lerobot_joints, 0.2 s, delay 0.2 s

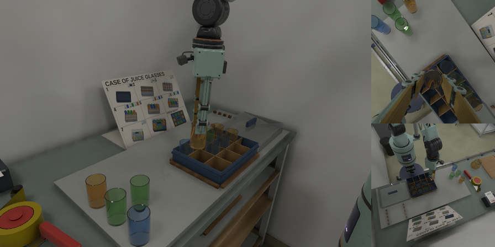R joints -17 25 122 2 33 -30, 614 183 1046, 1 2 -100, 71 -71 -1, 52. Torso joints 151. Camera 201 780 1363, 57 -72 -40, -77 -64 5
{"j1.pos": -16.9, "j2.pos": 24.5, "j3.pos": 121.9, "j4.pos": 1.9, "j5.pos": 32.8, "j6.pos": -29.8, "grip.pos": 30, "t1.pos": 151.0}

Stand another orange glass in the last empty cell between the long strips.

{"j1.pos": -15.9, "j2.pos": 24.7, "j3.pos": 123.3, "j4.pos": 0.4, "j5.pos": 32.0, "j6.pos": -29.5, "grip.pos": 24, "t1.pos": 150.9}
